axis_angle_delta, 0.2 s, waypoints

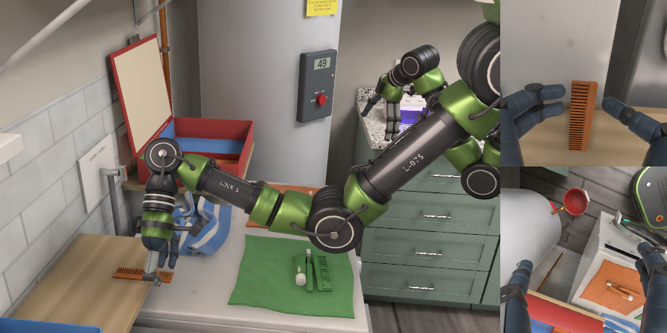R 483 -214 193, 21 1 -98, -87 47 -18, 126, tips 0 -75 146, 12 74 147, -12 74 147. L 520 565 56, 0 0 -100, -58 81 1, 40, tips 0 29 130, 12 -28 131, -12 -28 131. Base. Camera -85 963 628, 62 -67 -42, -73 -68 1

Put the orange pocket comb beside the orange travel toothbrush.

right position: 0.0 0.0 0.0; index: 0.0 0.0 0.0; middle: 0.0 0.0 0.0
left position: -0.1 -0.1 -0.2; rotation: -0.68 0.73 0.03 0.1; gripper: 4.0; thumb: 0.0 0.0 0.0; index: 0.0 0.0 0.0; middle: 0.0 0.0 0.0
base: 0.0 0.0 0.0
